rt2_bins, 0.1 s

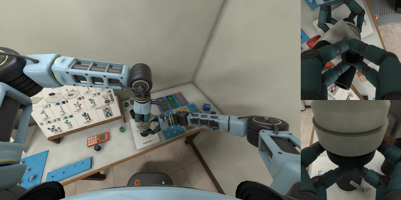R 393 26 904, -10 96 -25, 99 12 4, 63, tips 18 -39 130, 19 40 131, -19 6 124, -19 -5 123. L 373 28 1054, 2 1 -100, -99 14 -2, 0, tips 21 3 126, 19 -7 128, -19 -8 129, -19 13 130. Base. Head 0 50. Camera 132 -1 1460, 64 0 -77, 0 -100 0

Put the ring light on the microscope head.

0 128 128 128 128 128 128 146 128 128 128 128 128 128 128 128 128 128 128 128 128 131 128 128 129 87 255 128 129 129 128 127 129 128 128 128 128 129 130 128 128 128 128 128
